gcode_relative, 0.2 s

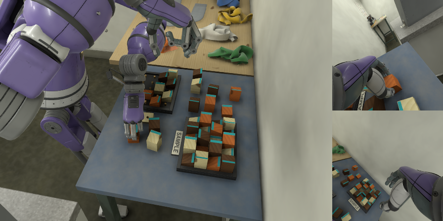R 335 -300 410, 1 0 -100, 100 0 1, 51, tips 15 14 124, 24 80 126, 6 80 125, -10 40 66. L 210 -217 48, 0 0 -100, 2 100 0, 34, tips 15 -22 124, 24 -71 125, 6 -71 125, -10 -40 65. Base. Camera 298 -804 730, 3 70 -71, 100 -5 -1

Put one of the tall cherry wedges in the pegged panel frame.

T1 G91 G1 X0.0 Y0.0 Z0.0 A0.0 B0.0 C0.0 S51.0
T2 G91 G1 X-0.1 Y0.7 Z8.5 A0.0 B0.2 C0.2 S17.7
T2 M100 (thumb) 1.6 -13.2 -6.4
T2 M100 (index) -0.7 6.9 -2.3
T2 M100 (middle) -0.5 6.3 -1.9
T2 M100 (ring) 0.0 0.0 -1.6
